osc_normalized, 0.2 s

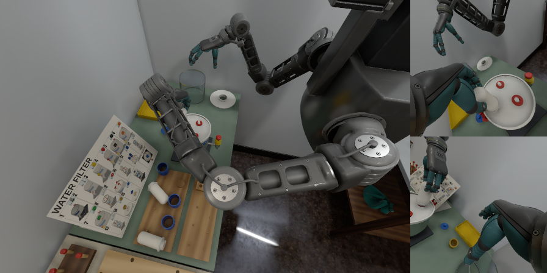R 509 -243 1114, 24 9 -97, 91 33 25, 96, tips 15 -12 123, 21 106 124, 4 106 125, -13 107 122. L 548 19 1058, -1 1 -100, 26 97 0, 38, tips 15 -21 124, 23 -73 125, 6 -74 125, -10 -41 57. Base. Camera 374 519 1638, 8 -56 -82, -98 -19 3

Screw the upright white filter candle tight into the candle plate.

[0.000, 0.000, 0.000, 0.000, 0.000, 0.000, -1.00, 0.000, 0.000, 0.000, 0.000, 0.000, 0.000, 0.000, 0.000, 0.000, 0.000, 0.000, 0.000, 0.000, 0.000, 0.000, -0.010, 0.001, -0.560, 0.52, 0.000, 0.000, 0.000, 0.000, 0.000, 0.000, 0.000, 0.000, 0.000, 0.000, 0.000, 0.000, 0.000, 0.000, 0.000]
